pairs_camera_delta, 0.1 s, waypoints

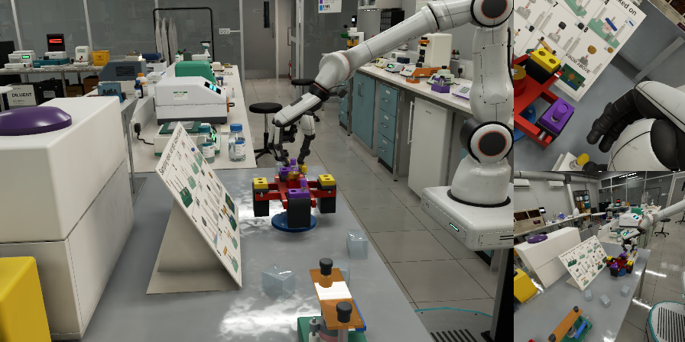R 106 -36 1366, 3 95 31, -99 6 -9, 25, tips 21 44 176, 34 89 178, 9 90 178, -14 57 94, -30 55 85. Base. Camera 1374, -2 -95 -31

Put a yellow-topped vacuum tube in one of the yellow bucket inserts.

position x=+1 y=+33 z=+9 rotation rx=+0.0 ry=-0.6 rz=-0.2 grip=-14 thumb thumb_x=+0 thumb_y=+6 thumb_z=+1 index index_x=+0 index_y=-10 index_z=+0 middle middle_x=+0 middle_y=-8 middle_z=+1 ring ring_x=+0 ring_y=+0 ring_z=+0 little little_x=+0 little_y=+0 little_z=+0 | base forward=-1 left=+0 turn_left=+0.0
